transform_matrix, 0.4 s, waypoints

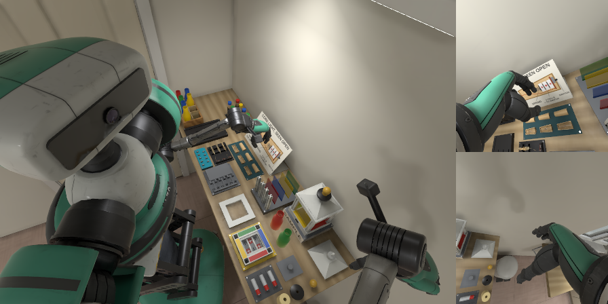R 577 -132 385, 0 0 -100, 100 0 0, 96, tips 15 -12 123, 21 106 124, 4 106 125, -13 107 122, -28 104 102. L 375 382 176, 8 4 -100, -80 -59 -9, 32, tips 15 -23 124, 23 -70 126, 6 -70 125, -10 -40 66, -21 -39 60. Base. Camera 254 -248 894, -1 62 -78, 100 3 1
right matrix: 0.000 1.000 0.000 0.577 1.000 0.000 0.000 -0.132 0.000 0.000 -1.000 0.385; gripper: 0.096; thumb: 0.015 -0.012 0.123; index: 0.021 0.106 0.124; middle: 0.004 0.106 0.125; ring: -0.013 0.107 0.122; little: -0.028 0.104 0.102
left matrix: 0.591 -0.803 0.078 0.375 -0.807 -0.590 0.040 0.382 0.014 -0.087 -0.996 0.176; gripper: 0.032; thumb: 0.015 -0.023 0.124; index: 0.023 -0.070 0.126; middle: 0.006 -0.070 0.125; ring: -0.010 -0.040 0.066; little: -0.021 -0.039 0.060
base: 0.000 0.000 0.000

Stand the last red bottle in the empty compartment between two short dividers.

right matrix: 0.000 1.000 -0.001 0.577 1.000 0.000 0.000 -0.132 0.000 -0.001 -1.000 0.384
left matrix: 0.507 -0.856 0.102 0.422 -0.862 -0.505 0.051 0.234 0.008 -0.114 -0.993 0.169; gripper: 0.031; thumb: 0.015 -0.024 0.124
